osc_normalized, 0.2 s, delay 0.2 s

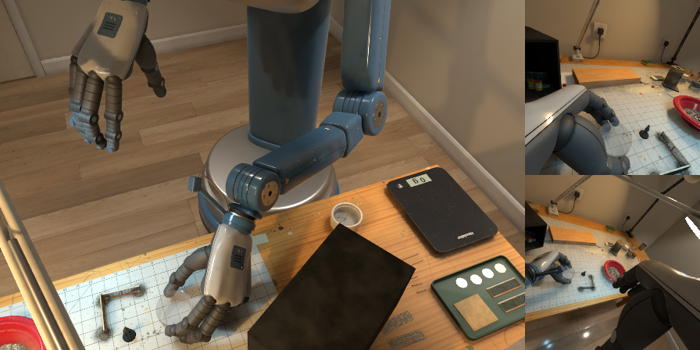R 685 10 296, 0 0 -100, 100 0 0, 136, tips 21 -15 175, 30 148 177, 6 149 178, -18 150 173, -40 147 146. L 887 177 28, 46 -54 -70, -76 -65 0, 60, tips 22 -25 177, 33 -106 178, 9 -107 178, -15 -60 82, -31 -59 75. Camera 1168 475 814, -62 -27 -73, -40 91 1

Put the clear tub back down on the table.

[0.000, 0.000, 0.000, 0.000, 0.000, 0.000, -1.00, 0.000, 0.000, 0.000, 0.000, 0.000, 0.000, 0.000, 0.000, 0.000, 0.000, 0.000, 0.000, 0.000, 0.000, 0.000, 0.003, 0.000, 0.003, 0.000, 0.000, 0.000, 0.06, 0.000, 0.023, 0.001, 0.001, -0.018, 0.000, 0.000, -0.023, 0.001, 0.000, 0.000, 0.000, 0.000, 0.000, 0.000]
